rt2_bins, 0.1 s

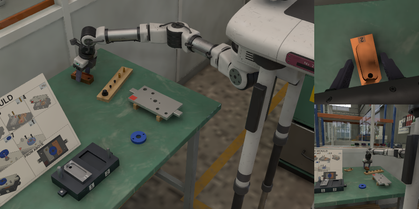R 950 135 826, 27 4 -96, 18 -98 1, 58. Base. Camera -254 1119 1935, 48 -60 -64, -78 -62 0

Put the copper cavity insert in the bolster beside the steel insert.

0 128 128 128 128 128 128 214 128 128 128
